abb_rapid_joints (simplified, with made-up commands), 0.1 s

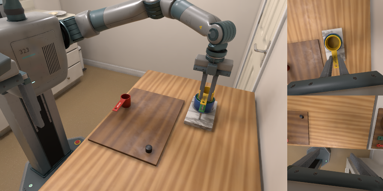R joints 123 60 -93 117 -64 105 -120, 467 -332 255, 0 0 -100, 0 -100 0, 128. L joints 112 24 -122 62 -61 81 125, 760 242 120, 0 0 -100, 100 10 0, 21. Torso joints 630. Camera 841 -433 568, -39 72 -58, 88 48 1
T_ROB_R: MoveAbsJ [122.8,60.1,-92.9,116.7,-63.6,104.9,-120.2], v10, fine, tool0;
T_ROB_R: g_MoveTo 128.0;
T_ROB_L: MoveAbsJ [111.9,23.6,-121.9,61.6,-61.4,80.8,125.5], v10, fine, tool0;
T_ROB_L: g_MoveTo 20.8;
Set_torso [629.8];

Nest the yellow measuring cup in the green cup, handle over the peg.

T_ROB_L: MoveAbsJ [110.6,23.9,-122.2,62.5,-62.2,79.0,126.1], v150, fine, tool0;
T_ROB_L: g_MoveTo 0.0;
